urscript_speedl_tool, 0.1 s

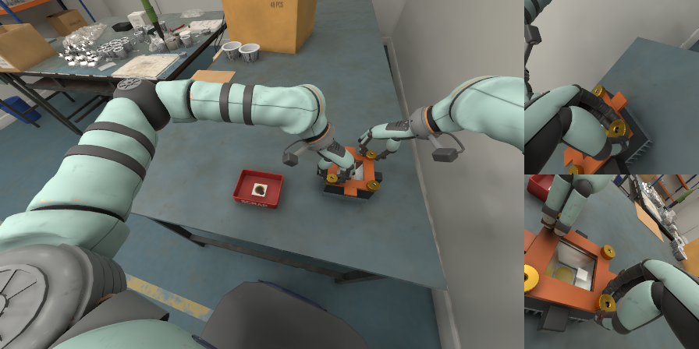R 249 379 299, 1 100 -1, -75 1 66, 20, tips 12 24 104, 19 56 105, 4 57 105. L 132 379 235, -2 100 1, -96 -2 28, 20, tips 13 -24 104, 17 -57 105, 3 -55 104. Base. Camera 465, -9 82 56, 99 11 0

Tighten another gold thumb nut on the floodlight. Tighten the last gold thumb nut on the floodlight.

speedl(in_tool([0.008, 0.006, 0.001, -0.02, 0.04, 2.13]), a=5) # right
rq_move(240) # right
set_thumb([0.000, 0.000, 0.000]) # right
set_index([0.000, 0.000, 0.000]) # right
set_middle([0.000, 0.000, 0.000]) # right
speedl(in_tool([0.007, 0.009, 0.000, -0.07, 0.01, 2.17]), a=5) # left
rq_move(239) # left
set_thumb([0.000, 0.000, 0.000]) # left
set_index([0.000, 0.000, 0.000]) # left
set_middle([0.000, 0.000, 0.000]) # left
set_base([0.000, 0.000, 0.00])
